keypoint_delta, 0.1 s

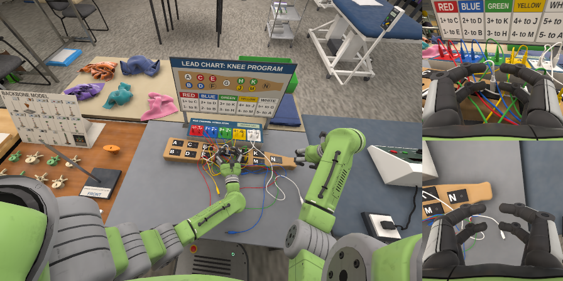R 409 648 342, 8 97 25, 96 0 -29, 20, tips 19 -17 131, 18 18 131, -18 18 131, -18 -18 130. L 79 696 441, -6 0 100, 100 0 6, 20, tips 19 18 131, 18 -18 130, -18 -19 131, -18 19 131. Base. Camera 1543, 0 82 58, 100 0 0

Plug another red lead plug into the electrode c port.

R500500500504500498496500501t500500500i500500500m500500500r500500500 L502495480495499499504499500t500499500i500500500m500500500r500499500 B500500500
